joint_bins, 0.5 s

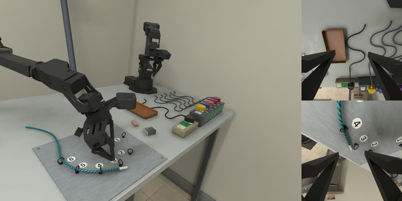R joints 26 51 44 17 64 -37, 618 -143 69, 22 40 -89, -85 53 3, 52. L joints 39 -10 111 0 79 37, 295 278 177, 1 -1 -100, 3 100 -1, 66. Camera 946 -368 368, -65 68 -34, 68 72 13

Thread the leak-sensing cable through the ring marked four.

134 101 140 105 165 145 231 128 128 128 128 128 128 255
